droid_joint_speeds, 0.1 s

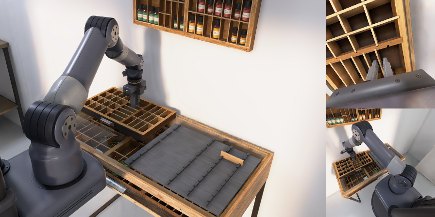R joints -19 68 55 0 57 -71, 622 190 27, 0 0 -100, 100 -1 0, 17. Torso joints 506. Base. Camera -343 -670 780, 70 50 -51, 60 -80 3

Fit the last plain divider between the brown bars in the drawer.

[0.04, -0.21, 0.10, 0.00, 0.12, -0.04, 0.85, 0.000, 0.000, 0.000, 0.00]
